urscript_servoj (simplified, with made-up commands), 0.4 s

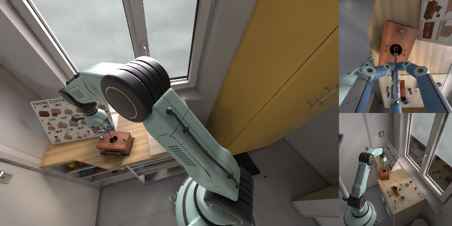R joints -33 37 78 -3 62 82, 492 315 208, -1 -1 -100, 67 -74 0, 2, tips 0 -9 146, 9 5 146, -7 4 146. Torso joints 314. Base. Camera 37 173 733, 57 -31 -76, -48 -88 0
servoj([-0.5723, 0.6434, 1.3564, -0.0528, 1.0838, 1.4292])
rq_move(251)
set_thumb([0.000, -0.009, 0.146])
set_index([0.009, 0.005, 0.146])
set_middle([-0.007, 0.004, 0.146])
set_torso([0.314])
set_base([0.000, 0.000, 0.0000])

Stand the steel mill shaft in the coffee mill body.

servoj([-0.5681, 0.6615, 1.3819, -0.0469, 1.0314, 1.4417])
rq_move(255)
set_thumb([0.000, 0.003, 0.140])
set_index([-0.007, -0.005, 0.135])
set_middle([0.008, -0.004, 0.136])
set_base([0.000, 0.000, -0.0001])
